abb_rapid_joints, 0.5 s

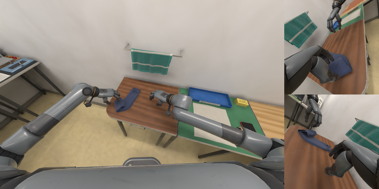R joints 13 61 -49 125 18 -31 34, 500 -101 893, 24 19 -95, 72 62 31, 39, tips 17 19 124, 26 75 125, 6 75 125, -15 75 121. L joints 12 56 -24 113 81 -57 -37, 512 191 886, 6 -12 -99, -40 91 -14, 44, tips 17 -16 123, 26 -77 124, 6 -77 124, -15 -77 121. Torso joints 695. Base. Head -2 52. Camera 125 -2 1443, 62 -2 -78, -3 -100 0
T_ROB_R: MoveAbsJ [12.8,60.8,-48.9,124.7,18.4,-30.8,34.3], vmax, fine, tool0;
T_ROB_R: g_MoveTo 39.1;
T_ROB_R: Set_thumb [16.7,19.1,123.9];
T_ROB_R: Set_index [26.1,74.6,124.8];
T_ROB_R: Set_middle [5.6,74.7,124.5];
T_ROB_R: Set_ring [-15.1,75.2,121.2];
T_ROB_L: MoveAbsJ [12.2,56.2,-23.8,113.4,81.1,-56.5,-36.5], vmax, fine, tool0;
T_ROB_L: g_MoveTo 43.9;
T_ROB_L: Set_thumb [17.0,-16.5,123.5];
T_ROB_L: Set_index [26.3,-76.9,124.3];
T_ROB_L: Set_middle [5.6,-76.9,124.5];
T_ROB_L: Set_ring [-15.3,-77.4,120.9];
Set_torso [694.7];
Set_base [0.0,0.0,0.0];
Set_head [-1.6,51.5];

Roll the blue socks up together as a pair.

T_ROB_R: MoveAbsJ [12.9,60.7,-48.9,124.6,18.4,-30.9,34.3], vmax, fine, tool0;
T_ROB_R: g_MoveTo 39.3;
T_ROB_R: Set_thumb [16.8,18.8,123.9];
T_ROB_R: Set_index [25.8,74.3,124.7];
T_ROB_R: Set_middle [5.6,74.8,124.5];
T_ROB_R: Set_ring [-14.9,74.9,121.2];
T_ROB_L: MoveAbsJ [11.1,54.1,-23.1,109.9,86.6,-55.9,-45.9], vmax, fine, tool0;
T_ROB_L: g_MoveTo 44.0;
T_ROB_L: Set_thumb [17.1,-16.0,123.4];
T_ROB_L: Set_index [26.5,-76.2,124.3];
T_ROB_L: Set_middle [5.6,-76.3,124.4];
T_ROB_L: Set_ring [-15.6,-76.8,120.8];
